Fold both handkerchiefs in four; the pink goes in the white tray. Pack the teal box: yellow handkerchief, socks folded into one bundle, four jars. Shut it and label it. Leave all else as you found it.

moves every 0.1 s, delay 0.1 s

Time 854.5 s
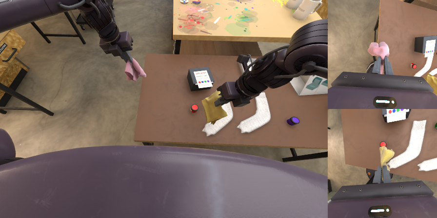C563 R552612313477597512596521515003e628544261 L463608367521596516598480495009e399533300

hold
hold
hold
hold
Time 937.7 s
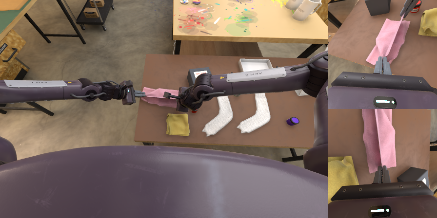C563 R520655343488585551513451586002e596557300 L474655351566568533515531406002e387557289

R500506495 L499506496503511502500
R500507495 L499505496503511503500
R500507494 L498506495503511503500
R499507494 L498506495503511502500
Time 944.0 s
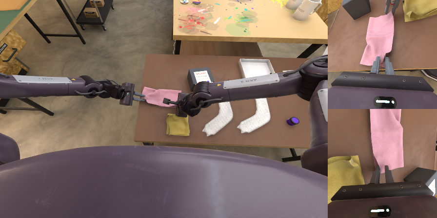C563 R520660339488585551513451586014e595560300 L474660349569570520489537408014e391557293

R501496498 L498496498
R501493496 L495493498
R502491495 L494492498
R502492494500500500503 L495493497
R502492495e503494501 L495493497
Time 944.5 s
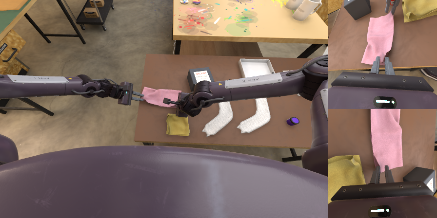C563 R520657338488585551513450586014e597558299 L471657348569570520489537408014e388555291

R502491495500500500505e501493501 L495492498500500500505
R502486494 L493487497
R502481492500500500504 L492483496500501500507
R502479492 L491481496
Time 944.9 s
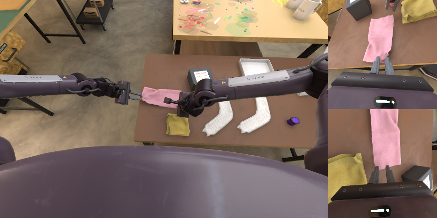C563 R521652336488585551513451586021e598555298 L468653347569570520489537408019e385552287

R502479492500500500503 L491481496500500500503
R502479492 L491480497
R503480493 L491482497
R502487495 L495489497
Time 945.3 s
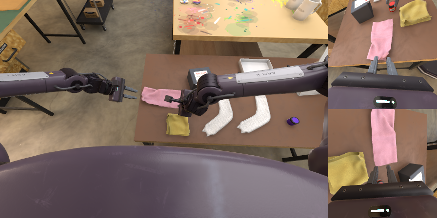C563 R522643333488585551513451586024e601552297 L464644346569570519489537408024e381548281

L499496498
hold
hold
R500500500499505503500e498498502 L508496503497495502500
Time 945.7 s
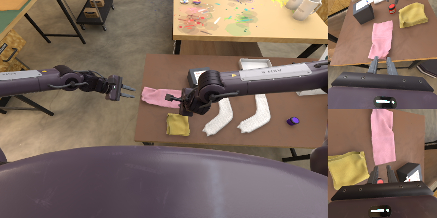C563 R522641332488585551513451586024e601551297 L463643346569570519489537408024e381548281

R500500500497511505500 L516494506494489504500
R501500501496513505500 L519493508493487505500
R501500501496513505503 L519493507492487506503
R500499502496513505500 L518493508492487506500
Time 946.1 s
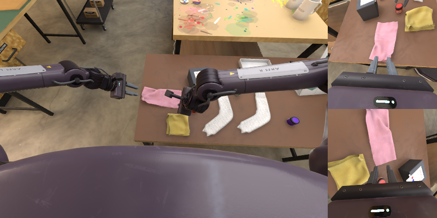C563 R522641333490587549529456585024e599552298 L469641349562575523501528404024e384546286

R500499502496512505500 L518493508492487505500
R500500501496512505500 L518493507492488505500
R500500501496513505500 L518493507492488505504
R500500501496513505500 L518493507492487505500
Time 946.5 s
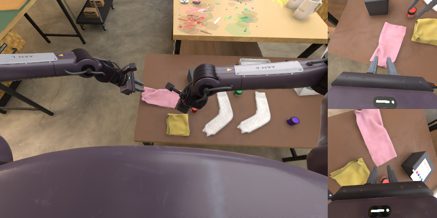C563 R521641334492589545548464580027e597554299 L477638353551583524518517403024e391544294

R500500501497513505500 L518493508493487506504
R500500502497513505500 L518493508493487506500
R500499502496512505503 L518493507492487505500
R500499501496512505500 L518493507492488505500
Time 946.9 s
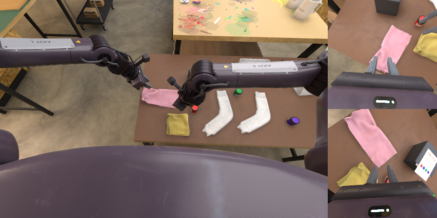C563 R521641335494591541566473570027e596555299 L485635356539589523536508407029e402542303

R500500501496513505500e498500502 L518495507492488505500
R500503501497513504500 L518501504493486504500
R500505502498513503503 L519507501495485503503
R500506501498513503500 L518511499496485503500
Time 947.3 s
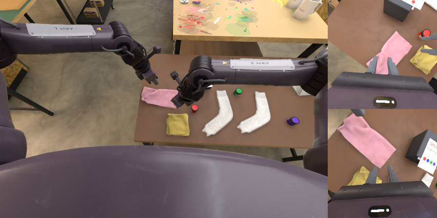C563 R521642336495593538580481557030e594557300 L492635359529594519554500416029e414542310

R500506501498512503500 L518511499495485503500
R500506501498512503500 L518510499495484504500
R500506502498513503500 L518510499495485504500
R500506502498513503500 L518511499496485503500
